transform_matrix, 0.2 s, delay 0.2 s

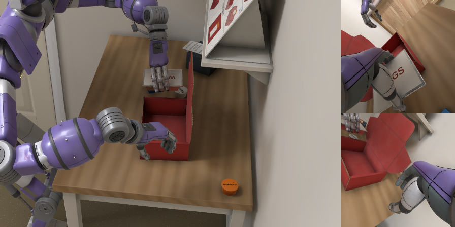R 519 -280 932, 16 14 -98, 75 63 21, 45, tips 15 17 124, 21 76 125, 4 77 125, -13 78 122. L 485 119 900, 17 2 -99, -9 100 0, 96, tips 3 6 123, 21 -118 117, 3 -105 122, -16 -110 118. Base. Camera 612 -1300 1892, -4 78 -63, 99 9 4
right matrix: -0.647 0.746 0.160 0.519 0.763 0.632 0.135 -0.280 0.000 0.209 -0.978 0.932; gripper: 0.045; thumb: 0.015 0.017 0.124; index: 0.021 0.076 0.125; middle: 0.004 0.077 0.125; ring: -0.013 0.078 0.122
left matrix: -0.981 -0.094 0.171 0.485 -0.092 0.996 0.020 0.119 -0.172 0.004 -0.985 0.900; gripper: 0.096; thumb: 0.003 0.006 0.123; index: 0.021 -0.118 0.117; middle: 0.003 -0.105 0.122; ring: -0.016 -0.110 0.118
base: 0.000 0.000 0.000

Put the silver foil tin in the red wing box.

right matrix: -0.647 0.746 0.160 0.519 0.763 0.632 0.136 -0.280 0.000 0.210 -0.978 0.932; thumb: 0.015 0.016 0.124
left matrix: -0.981 -0.089 0.172 0.497 -0.088 0.996 0.013 0.034 -0.172 -0.003 -0.985 0.901; gripper: 0.087; thumb: 0.001 -0.005 0.125; middle: 0.003 -0.101 0.123; ring: -0.015 -0.102 0.120
